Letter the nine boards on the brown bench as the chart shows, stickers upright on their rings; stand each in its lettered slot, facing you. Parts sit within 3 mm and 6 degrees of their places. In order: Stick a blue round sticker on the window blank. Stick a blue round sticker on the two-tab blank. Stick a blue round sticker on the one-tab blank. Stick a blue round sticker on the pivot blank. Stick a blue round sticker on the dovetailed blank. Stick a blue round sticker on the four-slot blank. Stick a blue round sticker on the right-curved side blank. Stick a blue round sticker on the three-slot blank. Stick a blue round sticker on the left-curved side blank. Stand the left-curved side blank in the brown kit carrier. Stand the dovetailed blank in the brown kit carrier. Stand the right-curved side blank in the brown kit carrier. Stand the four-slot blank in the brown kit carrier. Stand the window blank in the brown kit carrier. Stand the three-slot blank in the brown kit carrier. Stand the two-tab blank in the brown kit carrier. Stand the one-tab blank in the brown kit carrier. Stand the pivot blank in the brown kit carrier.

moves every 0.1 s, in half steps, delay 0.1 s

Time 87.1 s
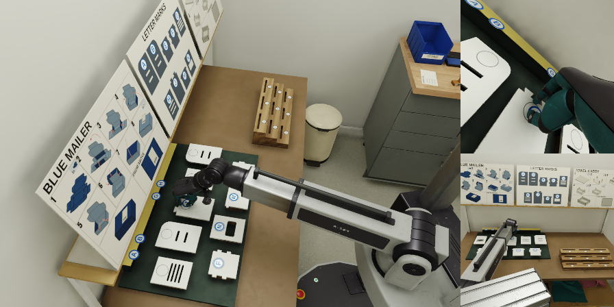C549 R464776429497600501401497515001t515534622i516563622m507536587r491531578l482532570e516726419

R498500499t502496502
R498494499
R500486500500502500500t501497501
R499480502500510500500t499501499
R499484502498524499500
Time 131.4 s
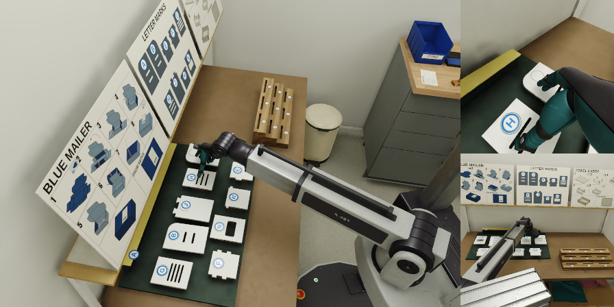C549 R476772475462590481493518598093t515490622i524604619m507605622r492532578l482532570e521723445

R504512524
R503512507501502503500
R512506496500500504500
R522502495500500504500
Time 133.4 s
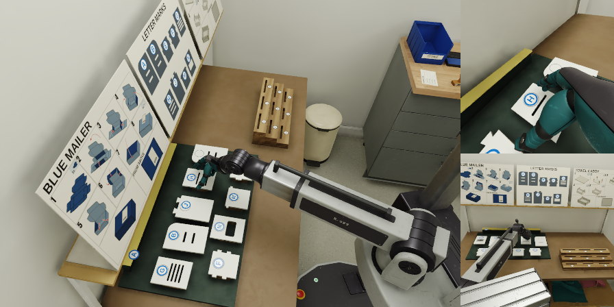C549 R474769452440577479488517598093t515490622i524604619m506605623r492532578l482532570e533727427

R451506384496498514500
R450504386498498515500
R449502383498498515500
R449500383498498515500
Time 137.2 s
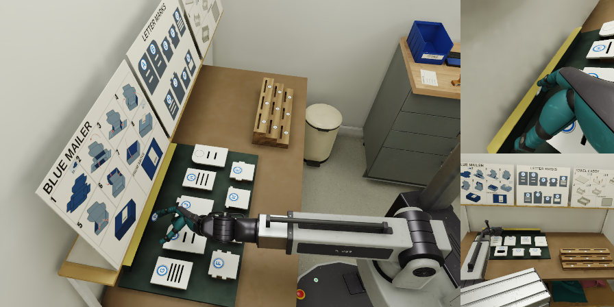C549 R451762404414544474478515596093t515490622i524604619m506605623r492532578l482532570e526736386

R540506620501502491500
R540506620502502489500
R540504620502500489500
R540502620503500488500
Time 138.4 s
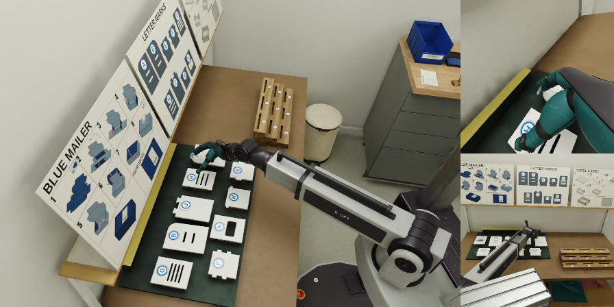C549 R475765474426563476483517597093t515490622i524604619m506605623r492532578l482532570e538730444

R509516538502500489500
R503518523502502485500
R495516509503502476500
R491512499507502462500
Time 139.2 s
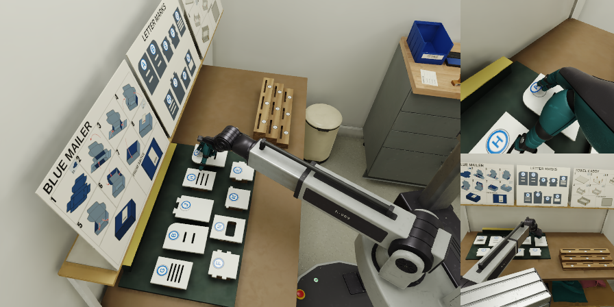C549 R477772480463591482494517598093t515490622i524604619m507605623r492532578l482532570e523723448

hold
R497500498501500494500
hold
hold
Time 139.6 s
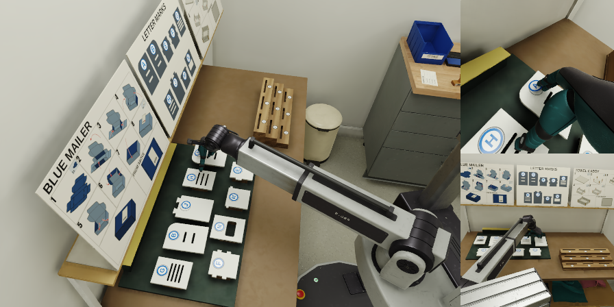C549 R477772480477596485497515599093t515490622i524604619m507605623r492532578l482532570e514721447

hold
hold
R499500497
R498500496
hold
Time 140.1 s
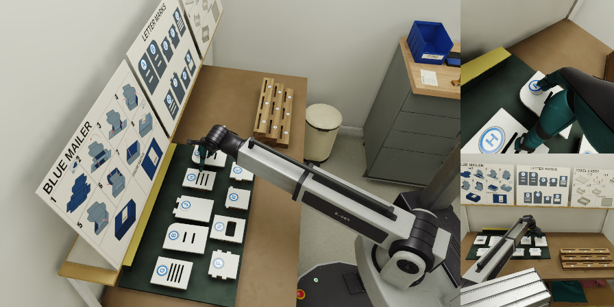C549 R477772480477596485496515599093t515490622i524604619m507605623r492532578l482532570e514721447

R498500499
hold
R500502500500500496500
R500508500503498476500
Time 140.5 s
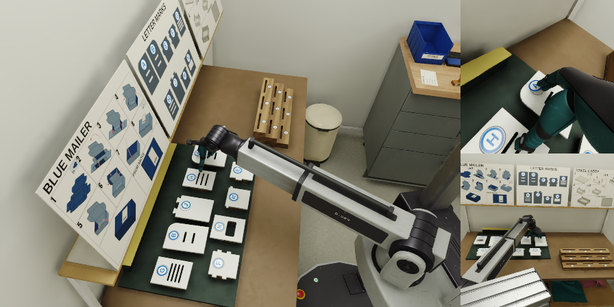C549 R477773480478596485497515599093t515490622i524604619m507605623r492532578l482532570e513721446

R498516499505496456500
R494516499506496452500
R491514499505498454500
R489516498505500454500
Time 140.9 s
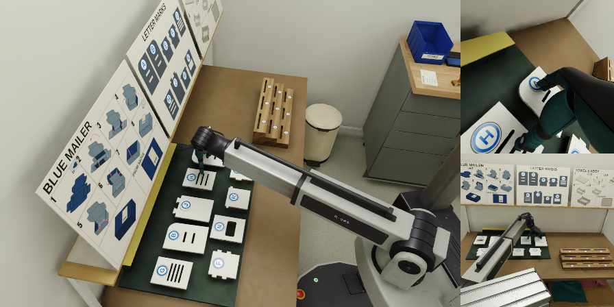C549 R478775480510599489499512599093t515490622i524604619m507605623r492532578l482532570e498722446

R488520497505500456500m499500500
R492518498503500472500
hold
Ri500499500
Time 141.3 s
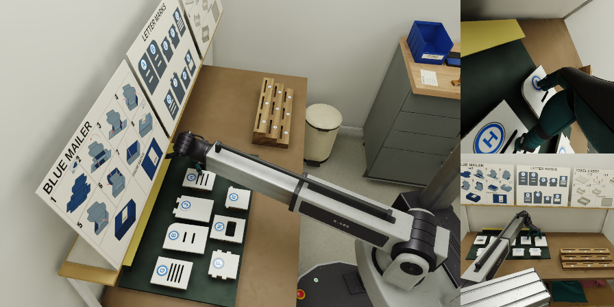C549 R477776480530595494500507600093t515490622i523605619m506606623r492532578l482532570e487725444

R502510501493502503500
R508502502490502524500
R517494503487500548500i501499501
R521492504488500558500m500499500
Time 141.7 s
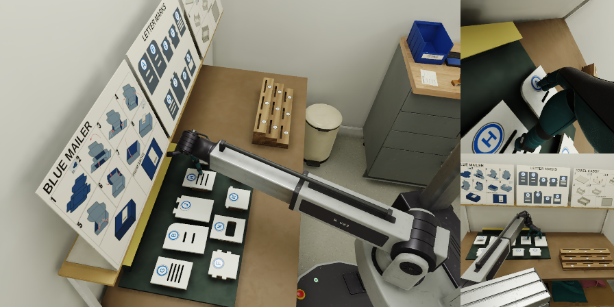C549 R477776480519598491499509600093t515490622i523604619m506605623r492532578l482532570e491724445

R520492502489500557500i501498501
R515486502490500552500
R513478501492500549500i499500500
R509470501495500544500i499501500
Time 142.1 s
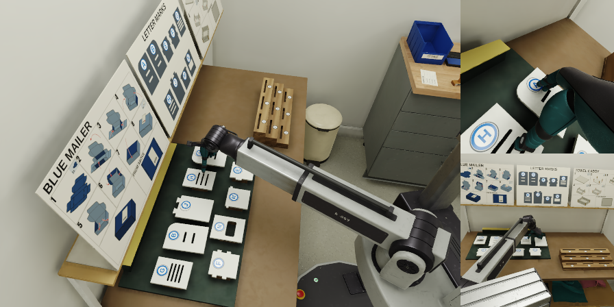C549 R479773480480597484494515599093t515490622i524602620m506605623r492532578l482532570e513721447

R507466500496502537500m501500500
R503468499496502530500
R503472499497500524500
R501482498498500515500
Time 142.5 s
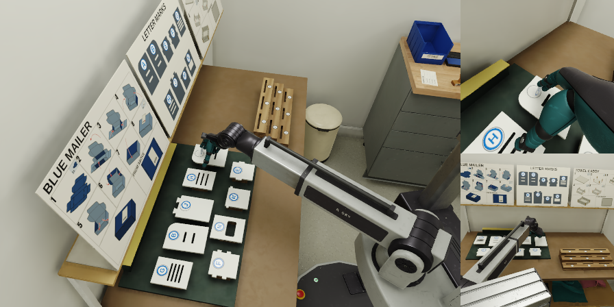C549 R480766480456588481491516598093t515490622i523603619m507605623r492532578l482532570e527720447

hold
hold
hold
R493508500498500511500
R487516499497498524500
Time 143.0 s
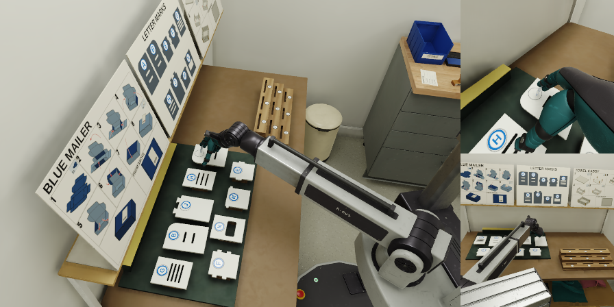C549 R480765480452586481490517598093t515490622i523603619m507605623r492532578l482532570e530719448

R485520498497498528500
R485520498496500526500
R489512498
R494508499500500496500
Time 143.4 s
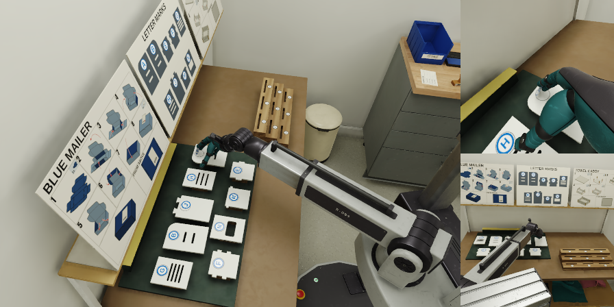C549 R477768480438575478486517598093t515490622i523603619m507605623r492532578l482532570e534727448

R497508498503502469500
R497510498507502446500
R498510499508502440500
R497508498508502444500
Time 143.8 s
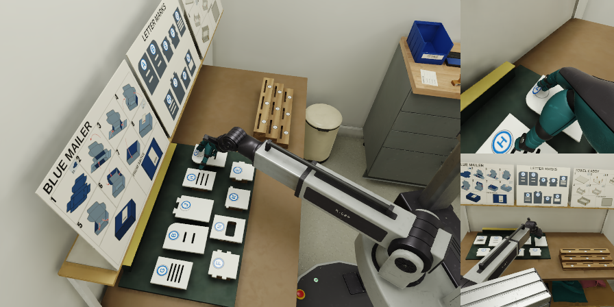C549 R477771480453586480490517598093t515490622i523603619m507605623r492532578l482532570e526724448

R497506498506502464500
hold
R500500500
hold
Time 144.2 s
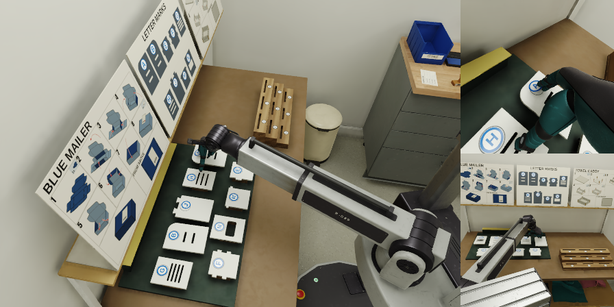C549 R477772480477596484496515599093t515490622i523603619m507605623r492532578l482532570e514720447

hold
hold
R498510499505500477500
R497518498506500455500
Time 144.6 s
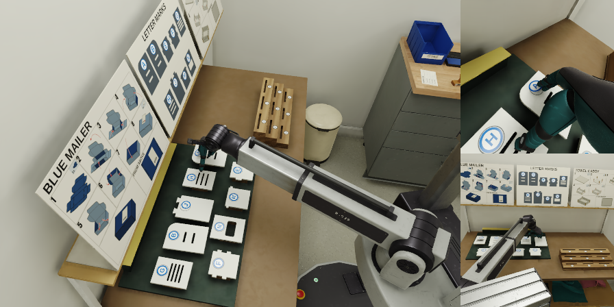C549 R478773480483598486497514599093t515490622i523603619m507605623r492532578l482532570e512721447

R491518499505500449500
R491516499506500452500
R489518498505500454500
R488520497505500456500
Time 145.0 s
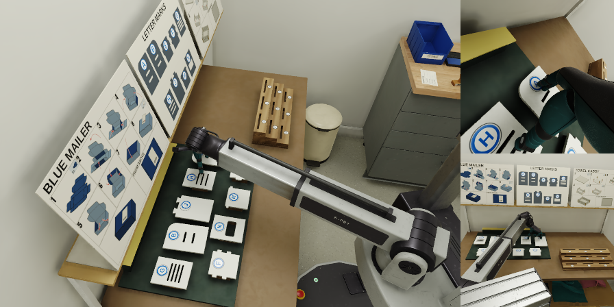C549 R478776480514598490500511599093t515490622i523603619m507605622r492532578l482532570e498722446

R492518498501500471500m499500501
Ri501500500m499500501
hold
hold
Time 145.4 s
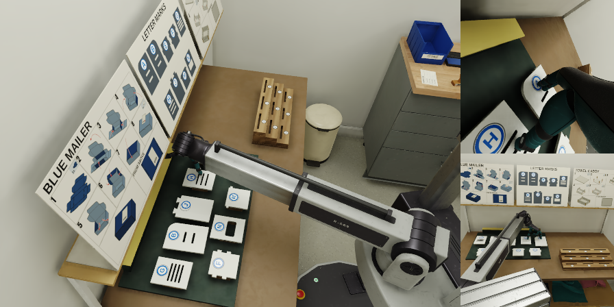C549 R477777480530595493502507600093t515490622i523604619m506606622r492532578l482532570e487725445

hold
R502510501495500504500i502499500
R508502502491500527500
R514492504488500551500
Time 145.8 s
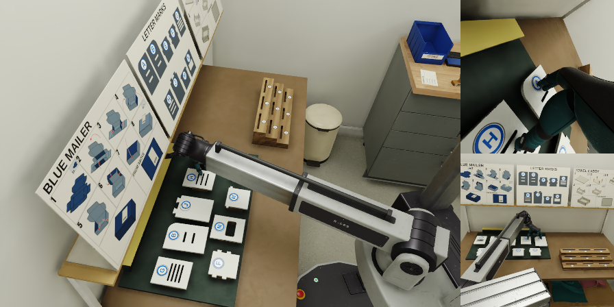C549 R477776480523597492501508600093t515490622i524604619m505606623r492532578l482532570e491724445

R519490504488500558500i501499501m501499501
R518492501490500555500i499500501m501499501
R516486500492500551500
R513480501492500549500
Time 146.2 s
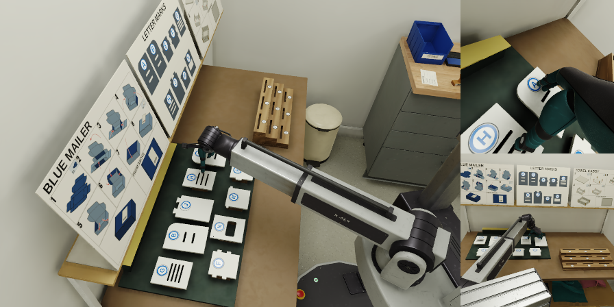C549 R479774480484598486496514599093t515490622i524603619m506605624r492532578l482532570e513721447

R511472502493500543500
R506466501496502537500m500500499
R503466499497502531500m500501499
R503470499497500524500
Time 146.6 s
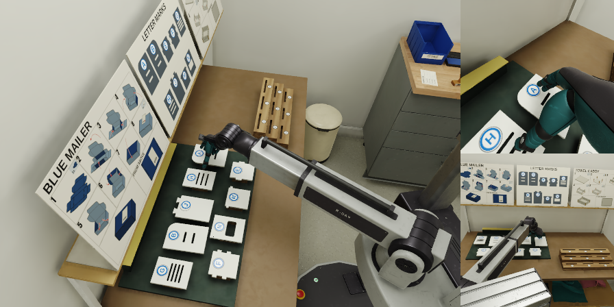C549 R480767481458589482492516598093t515490622i524603619m506605623r492532578l482532570e527720447

R501482498499500513500
hold
hold
hold
Rt500499499i500502499
